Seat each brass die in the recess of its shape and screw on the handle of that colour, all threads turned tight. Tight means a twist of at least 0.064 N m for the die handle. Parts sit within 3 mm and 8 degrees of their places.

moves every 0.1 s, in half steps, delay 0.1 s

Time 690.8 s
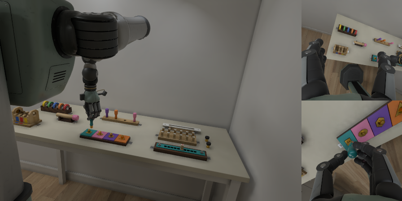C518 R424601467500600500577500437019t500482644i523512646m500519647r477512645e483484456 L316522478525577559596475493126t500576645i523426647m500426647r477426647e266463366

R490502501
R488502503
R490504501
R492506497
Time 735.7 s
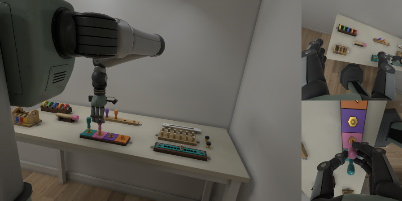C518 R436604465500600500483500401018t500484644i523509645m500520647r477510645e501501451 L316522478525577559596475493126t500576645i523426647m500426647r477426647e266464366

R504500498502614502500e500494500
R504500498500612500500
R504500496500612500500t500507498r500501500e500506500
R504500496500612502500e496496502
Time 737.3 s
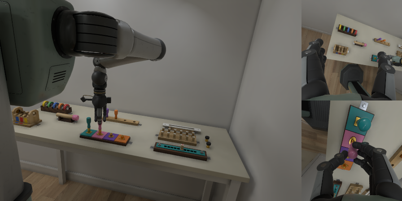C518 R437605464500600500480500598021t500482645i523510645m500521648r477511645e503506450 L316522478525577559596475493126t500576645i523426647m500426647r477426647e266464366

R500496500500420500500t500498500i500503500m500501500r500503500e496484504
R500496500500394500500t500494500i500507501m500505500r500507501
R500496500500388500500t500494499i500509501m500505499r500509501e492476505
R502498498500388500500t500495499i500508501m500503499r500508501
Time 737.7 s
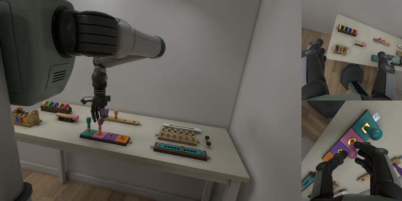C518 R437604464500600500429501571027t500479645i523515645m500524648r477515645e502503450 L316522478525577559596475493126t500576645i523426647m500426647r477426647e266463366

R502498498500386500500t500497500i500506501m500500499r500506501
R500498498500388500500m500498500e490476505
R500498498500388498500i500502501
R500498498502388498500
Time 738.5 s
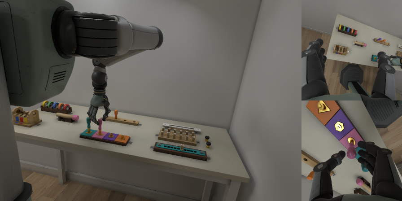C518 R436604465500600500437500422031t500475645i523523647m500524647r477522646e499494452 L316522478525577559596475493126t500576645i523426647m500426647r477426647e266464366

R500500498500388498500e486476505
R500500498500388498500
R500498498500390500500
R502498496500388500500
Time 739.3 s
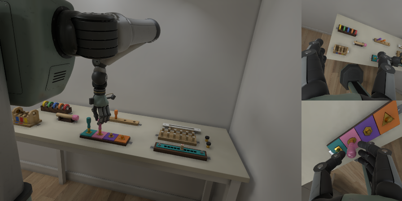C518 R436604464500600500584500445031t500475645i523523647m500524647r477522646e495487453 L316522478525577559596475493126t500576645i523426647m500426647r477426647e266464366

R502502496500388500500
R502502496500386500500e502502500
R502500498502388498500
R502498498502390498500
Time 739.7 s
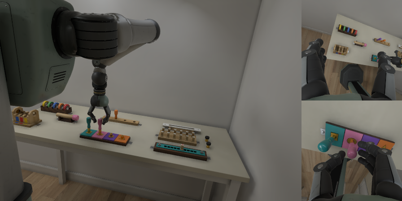C518 R436605464500600500597500526031t500475645i523523647m500524647r477522646e495487453 L316522478525577559596475493126t500576645i523426647m500426647r477426647e266464366

R502498498500388500500
R500498498500388500500
R502500498500390500500t500501500i500499500m500499500
R502500498500420498500t500504500i500495500m500496500r500497500e482476503
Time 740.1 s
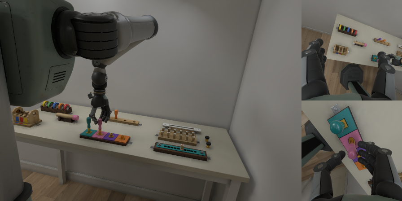C518 R436605464500600500546500589031t500475645i523523647m500524647r477522646e492483453 L316522478525577559596475493126t500576645i523426647m500426647r477426647e266464366

R502498498500460500500t500505500m500495500r500496500e480480503
R502498498500486500500t500505500i500495500m500495500r500496500
Rt500505500i500495500m500495500r500496500
Rt500505500i500495500m500495500r500496500e492494501
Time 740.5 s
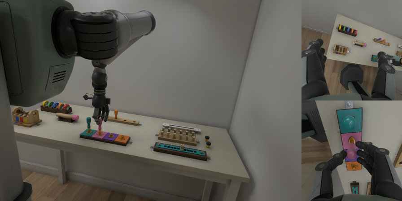C518 R437605464500600500519500598022t500480645i523518647m500519647r477519646e489479454 L316522478525577559596475493126t500576645i523426647m500426647r477426647e266464366

Rt500499500m500499500r500496501
Rt500507497i500497498m500495498r500498499
Rt500516493i500493497m500490496r500494497
Rt500522490i500491496m500487495r500492496
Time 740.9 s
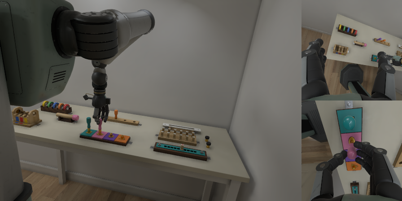C518 R437605464500600500519500598019t500481645i523513646m500519647r477515646e488478454 L316522478525577559596475493126t500576645i523426647m500426647r477426647e266464366

R500498498500532500500t500518493i500493498r500494498
R498498496500578502500t500514494m500483494
R498498494500604502500t500510496m500480494e534544496
R500498494500610502500m500483495
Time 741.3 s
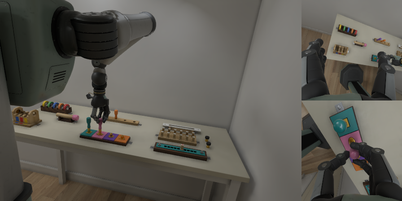C518 R436605464500600500554500584017t500487643i523505643m500522647r477508643e490480454 L316522478525577559596475493126t500576645i523426647m500426647r477426647e266464366

R502500498500610502500t500508497i500501501m500485496r500501501
R500500500500612500500t500507497i500502501
R500498500500612500500t500506498i500502501r500502501
R500500500500612502500m500486497
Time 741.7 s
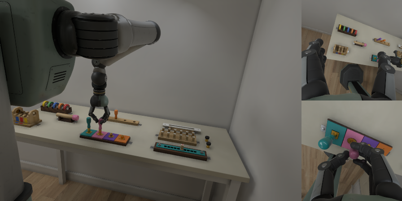C518 R436605464500600500599500517018t500486644i523506644m500522647r477509644e495489453 L316522478525577559596475493126t500576645i523426647m500426647r477426647e266464366

R502500500500612502500t500506498
R502500500500612502500t500505498i500502501m500488497r500501501
R502500498500612502500t500505498r500502501e508520497
R502500498500612502500t500504499i500502501
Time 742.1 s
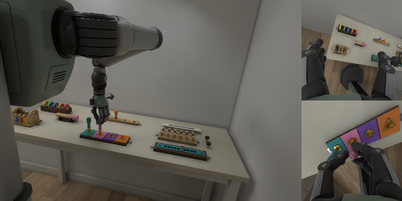C518 R436605465500600500578500438018t500485644i523508645m500521648r477510645e498495452 L316522478525577559596475493126t500576645i523426647m500426647r477426647e266464366

R502500498500612500500
R504500500500610500500r500501500e506514498
R504500498500610502500t500504498i500501500m500490497r500501500e504508500
R504500498502614502500
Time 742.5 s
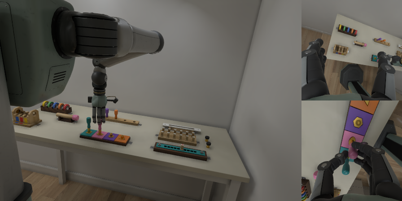C518 R436605465500600500507500400018t500484645i523509645m500520648r477512645e500498451 L316522478525577559596475493126t500576645i523426647m500426647r477426647e266464366

R504500498500612500500i500501500r500501500
R504500498500612500500t500505498m500489497e502520498
R504500498500612500500t500507498i500499500m500488497r500499500
R504500496500612502500t500509497m500488496e504516496
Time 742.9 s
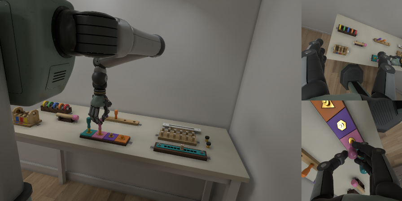C518 R437605465500600500430500428018t500483645i523510645m500519647r477513645e501502451 L316522478525577559596475493126t500576645i523426647m500426647r477426647e266464366

R504500496500612502500e502506498
R502500494502612500500e502498500
R502500496502612500500t500507498m500490497e496488504
R502500496500612502500 Le502496502
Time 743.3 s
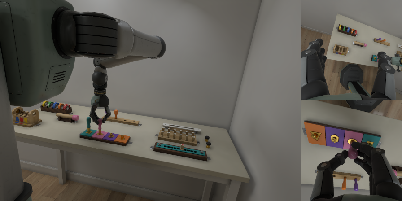C518 R437605464500600500400500503018t500484645i523509645m500519647r477511645e502504450 L316522478525577559596475493126t500576645i523426647m500426647r477426647e266464366

R502500496500612502500t500506498e498506500
R502500494500612502500i500501500r500501500e496498502
R500500496500612502500t500505498m500490497
R500500496500612500500m500491497e500508500
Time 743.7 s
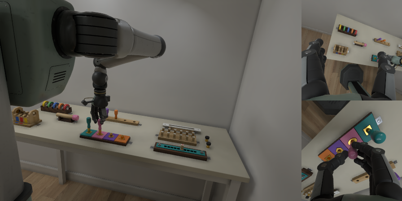C518 R437605464500600500435500576018t500484645i523509645m500520647r477512645e502503450 L316522478525577559596475493126t500576645i523426647m500426647r477426647e266463366

R500500496500580500500t500502499m500496499
R500500496500536500500t500501500i500499500m500501500r500499500
R502500498t500499500i500501500r500501500
R502500502500498500500
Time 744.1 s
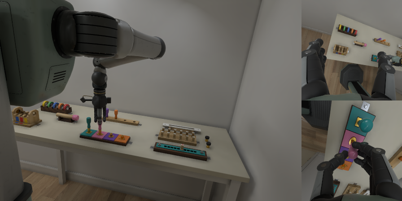C518 R437605464500600500477500597020t500483645i523509645m500521648r477512645e502504450 L316522478525577559596475493126t500576645i523426647m500426647r477426647e266463366

R502498502500466500500t500498500m500501500
R500496500500422500500t500498500i500502500m500502500r500502500
R500496498500394500500t500494499i500507500m500505499r500506500e492478505
R500496498500388500500t500493500i500511501r500509501
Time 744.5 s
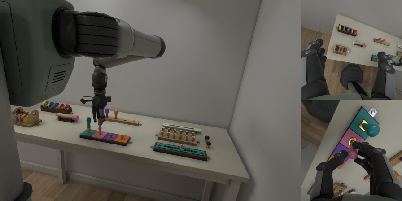C518 R437605464500600500442500582024t500481645i523511645m500523648r477514645e502503450 L316522478525577559596475493126t500576645i523426647m500426647r477426647e266463366

R502496500500388500500t500495500i500510501m500502499
R502498498500388500500i500507501m500499500r500505501e492480505 Le500500506
R500500498500388500500m500498500
R500500498500386498500m500498500r500502500
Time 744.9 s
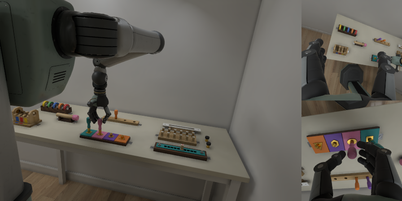C518 R437605464500600500401500512032t500476645i523521646m500525647r477522646e501498451 L316522478525577559596475493126t500576645i523426647m500426647r477426647e266463366

R500498498502388498500r500501500e490474505
R500498498500390500500i500501500
R500498498500388500500
R502500498500386500500
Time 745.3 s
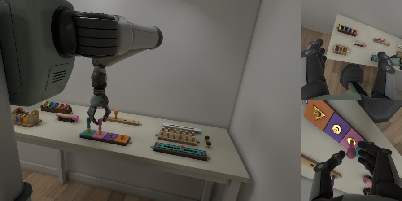C518 R436605464500600500424500435030t500476645i523522646m500524647r477523646e498494452 L316522478525577559596475493126t500576645i523426647m500426647r477426647e266463366

R502498498500386498500e484474505
R500498498500388498500
R500498498500390500500
R502498498500388500500
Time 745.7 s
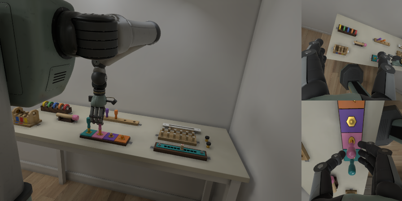C518 R436605464500600500498500400030t500476645i523523646m500524647r477523646e495489453 L316522478525577559596475493126t500576645i523426647m500426647r477426647e266464366

R502500496500386500500e500496500
R502498496500388498500
R502500498502388498500e504506500
R502502498502388500500
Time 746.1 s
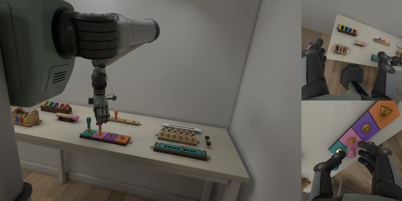C518 R436604464500600500573500432030t500476645i523523646m500524647r477523646e494487453 L316522478525577559596475493126t500576645i523426647m500426647r477426647e266464366

R502502496500390500500e500506500
R502500494500388498500e502504500
R502500494500386498500
R504500494500388500500e504504498
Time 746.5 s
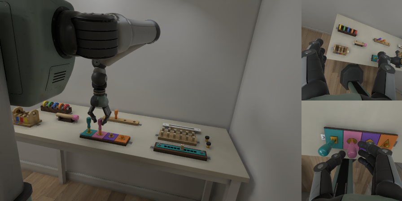C518 R436605464500600500600500508030t500475645i523523646m500524647r477523646e495488453 L316522478525577559596475493126t500576645i523426647m500426647r477426647e266463366

R506498496500388500500
R506498498500392498500t500501500m500499500
R504498500500418498500t500504500i500496500m500495500r500496500
R500498498500462500500t500505500
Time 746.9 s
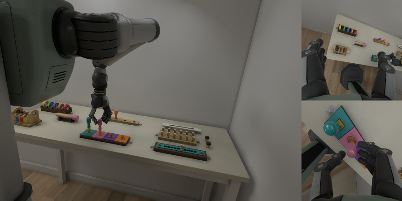C518 R437605464500600500563500578030t500476645i523523646m500523647r477523646e494486453 L316522478525577559596475493126t500576645i523426647m500426647r477426647e266463366

R502500498500488500500t500505500i500496500m500495500r500496500
Rt500505500i500495500m500494500r500496500
Rt500505500r500496500
R500498496t500500499i500496500m500500499r500496500
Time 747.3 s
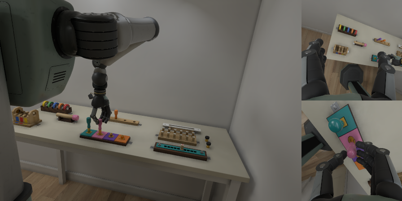C518 R437605464500600500554500584020t500481645i523518646m500518647r477518646e493485453 L316522478525577559596475493126t500576645i523426647m500426647r477426647e266463366

Rt500499500i500495500m500500499r500496500
R500500496r500496500
R500500496i500495500r500496500
R500498494t500504498i500499499m500498499r500499499
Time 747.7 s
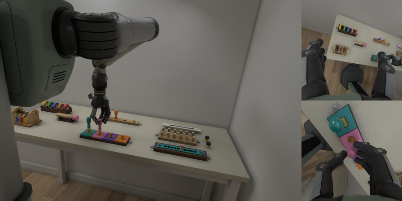C518 R437605464500600500555500584021t500480645i523513646m500519647r477513646e493485453 L316522478525577559596475493126t500576645i523426647m500426647r477426647e266463366

Rt500511496i500497498m500494498r500497498
Rt500517493i500495497m500491497r500495497
Ri500494498m500490497r500494498
Rt500513495m500488496
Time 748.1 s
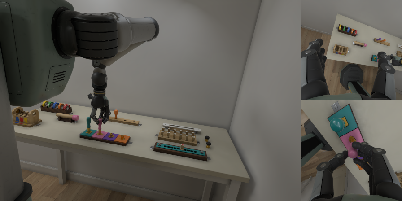C518 R437605463500600500555500584018t500485643i523508644m500521647r477509644e493485453 L316522478525577559596475493126t500576645i523426647m500426647r477426647e266463366

Rt500511496m500485496
R502498498500510502500i500498500m500484495r500498500
R500498496500550502500m500483495
R498500496500590502500
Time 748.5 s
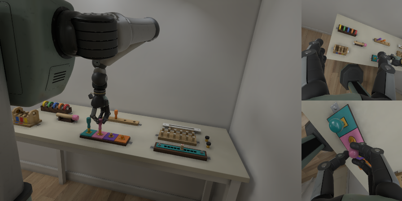C518 R437605463500600500561500580017t500487643i523505644m500522647r477505644e494485453 L316522478525577559596475493126t500576645i523426647m500426647r477426647e266463366

R498500498500610500500
R498498500500612500500
R498498500500612502500
R498500500500612502500e506522498
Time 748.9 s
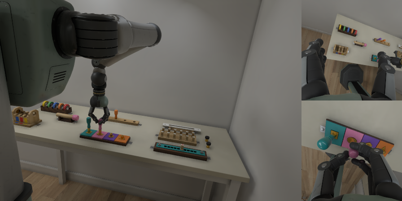C518 R436605463500600500599500511017t500486643i523504644m500521647r477505644e496491453 L316522478525577559596475493126t500576645i523426647m500426647r477426647e266463366

R498500500500612502500t500511496i500499500m500482495r500499500
R498498500500614500500
R500500502500612500500
R500500502502612502500i500499500m500481494r500499500e506520498
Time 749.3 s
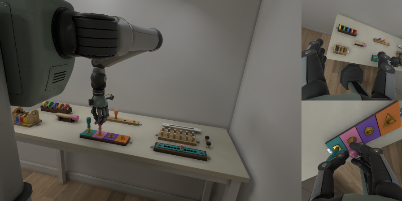C518 R435605464500600499575499434017t500486644i523504644m500521648r477504644e498496452 L316522478525577559596475493126t500576645i523426647m500426647r477426647e266464366

R502500500502612502500
R502500502500612502500
R504500502500614500500
R504500502500612500500e502520498
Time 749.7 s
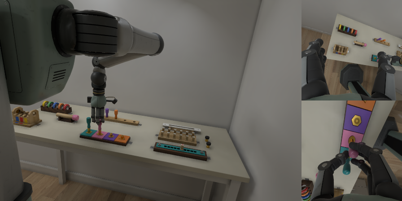C518 R435605465500600500501500400017t500486644i523503644m500521648r477503644e500500451 L316522478525577559596475493126t500576645i523426647m500426647r477426647e266463366

R504500500500612502500
R504500500500612502500e502510498
R506500498500612500500e498492502
R504500498500612500500t500512495i500498499m500480493r500499500
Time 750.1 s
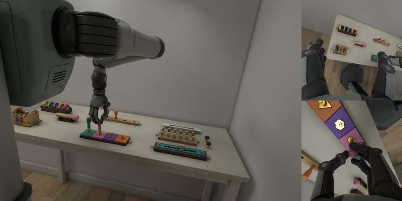C518 R436605465500600500427500432016t500487644i523503644m500521648r477503644e501504450 L316522478525577559596475493126t500576645i523426647m500426647r477426647e266463366

R504500498500612500500t500509497i500499500m500481493r500500501e500502500
R506500498502612502500t500507498i500502501m500483494r500502501e500494500
R506500498502614502500t500508497m500482493r500501500
R506500496500602502500t500510496m500481493r500500499e504512496
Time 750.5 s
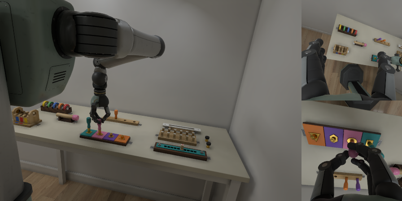C518 R437605465500600500400500508016t500487644i523499642m500520648r477504644e501503451 L316522478525577559596475493126t500576645i523426647m500426647r477426647e266463366

R504500496500562500500t500511495m500480492r500499499
R502498496500522500500i500504502r500498500
R500498498500504500500t500510496i500502501m500481493r500499500
hold
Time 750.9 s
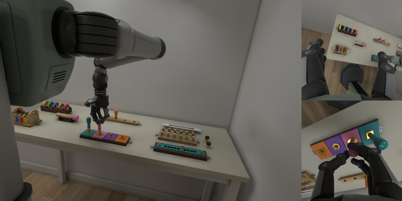C518 R437605465500600500410500544014t500488644i523499642m500520647r477503644e502504450 L316522478525577559596475493126t500576645i523426647m500426647r477426647e266463366

Rt500507498i500501501m500486496
Rt500502499i500501500m500496499
Rt500499500m500501500r500501500
hold
Ri500502500r500502500
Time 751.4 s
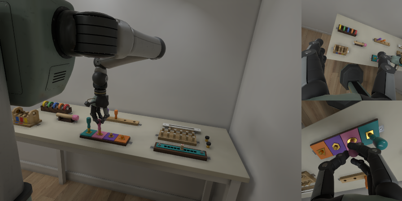C518 R437605465500600500410500544017t500486644i523499642m500521648r477503644e502504450 L316522478525577559596475493126t500576645i523426647m500426647r477426647e266463366

Rt500499499m500500499r500502500
Rt500497499i500505501m500502499r500504500
Rt500491500i500516503m500505499r500512502
Rt500487501i500526504m500509499r500517503
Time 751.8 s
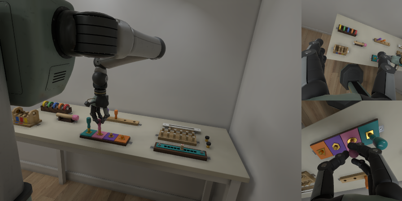C518 R437605465500600500410500545021t500485644i523501642m500524647r477505643e502504450 L316522478525577559596475493126t500576645i523426647m500426647r477426647e266463366

Ri500521503m500506499r500516502
Rt500494501i500512502m500502500r500511501
Rm500499500
Rm500497500
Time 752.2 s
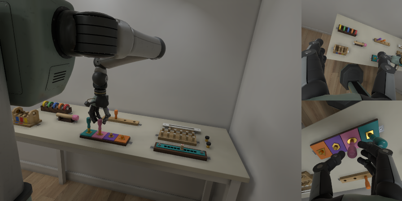C518 R437605465500600500410500545038t500474645i523524646m500530646r477522646e502504450 L316522478525577559596475493126t500576645i523426647m500426647r477426647e266463366

Rm500497500
Rm500497500
R502496498m500497500r500501500
R502494498500498500500
R502488498500492500500e498486502
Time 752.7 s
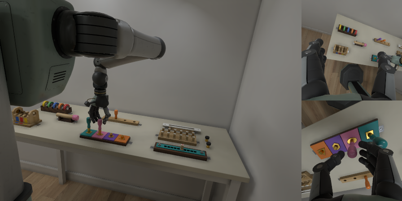C518 R437605465500600500410500544035t500473645i523525646m500526646r477525646e502504450 L316522478525577559596475493126t500576645i523426647m500426647r477426647e266463366

R502480498500482500500e494466506
R502466500500464500500e498448504
R501454508500448500500e496450502
R498462528500440500500e492464503
